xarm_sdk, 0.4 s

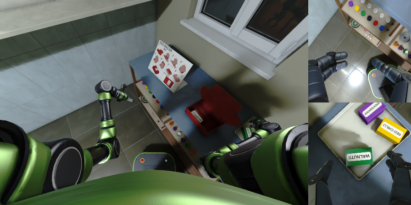R 314 -697 94, -4 -40 -91, -100 9 0, 125, tips 0 -71 145, 12 71 147, -12 71 147. L 550 216 131, 36 -9 -93, -38 -92 -6, 52, tips 0 36 133, 12 -34 134, -12 -34 134. Base. Camera 100 0 856, 50 1 -87, 1 -100 0
right.set_servo_cartesian([314.4, -696.7, 94.4, 179.8, -23.8, -95.2])
right.set_gripper_position(844)
right.move_thumb(0.0, -71.3, 145.2)
right.move_index(11.5, 71.0, 146.7)
right.move_middle(-11.5, 71.1, 146.7)
left.set_servo_cartesian([550.0, 216.2, 130.7, -176.3, -21.8, -24.0])
left.set_gripper_position(352)
left.move_thumb(0.0, 35.5, 132.7)
left.move_index(11.5, -33.7, 133.6)
left.move_middle(-11.5, -34.0, 133.8)
base.move(0.0, 0.0, 0.0)

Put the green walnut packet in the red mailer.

right.set_servo_cartesian([318.0, -706.7, 41.7, 179.8, -23.8, -94.1])
right.set_gripper_position(843)
right.move_thumb(0.0, -71.2, 145.3)
right.move_index(11.5, 70.7, 146.7)
right.move_middle(-11.5, 70.6, 146.8)
left.set_servo_cartesian([550.3, 216.0, 130.7, -176.4, -21.8, -24.0])
left.move_thumb(0.0, 35.4, 132.5)
left.move_index(11.5, -34.7, 133.6)
left.move_middle(-11.5, -34.3, 133.9)
